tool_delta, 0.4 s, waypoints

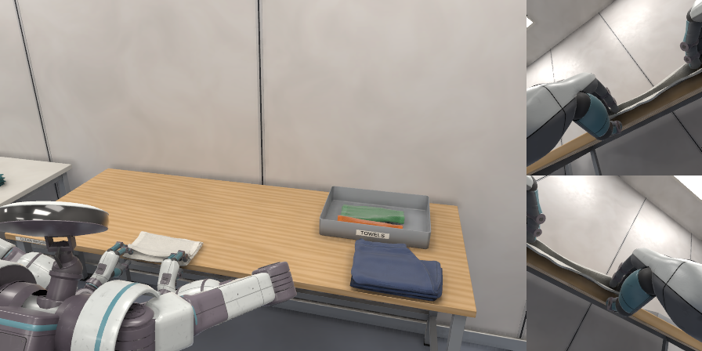R -336 998 1468, 24 35 91, 10 -94 34, 25, tips 21 35 153, 30 81 154, 6 81 155. L -554 999 1529, 32 34 89, -9 94 -33, 22, tips 22 -38 152, 30 -78 154, 6 -82 154. Base. Camera 1799, -1 40 92, 100 2 0

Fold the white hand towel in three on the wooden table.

R501505500500500500487t500507501i500492500m500493500 L500495499500500500492t500497500i500505500m500508500 B500500500
